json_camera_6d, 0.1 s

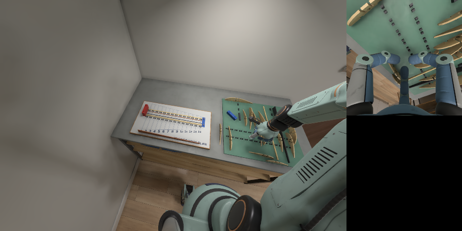R 488 125 686, 5 49 87, 95 -29 11, 19, tips 0 -18 133, 16 9 132, -15 9 132. Base. Camera 737, 0 -54 -84
{"arm": {"position": [0.488, 0.125, 0.686], "rotation": [-0.311, -0.821, 0.478, 0.949, -0.293, 0.113], "gripper": 0.019, "thumb": [0.000, -0.018, 0.133], "index": [0.016, 0.009, 0.132], "middle": [-0.015, 0.009, 0.132]}, "base": [0.000, 0.000, 0.000]}

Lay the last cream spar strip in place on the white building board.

{"arm": {"position": [0.552, 0.147, 0.673], "rotation": [-0.099, -0.847, 0.522, 0.992, -0.128, -0.020], "gripper": 0.020, "thumb": [0.000, -0.017, 0.133], "index": [0.016, 0.009, 0.133], "middle": [-0.015, 0.009, 0.132]}, "base": [0.000, 0.000, 0.000]}
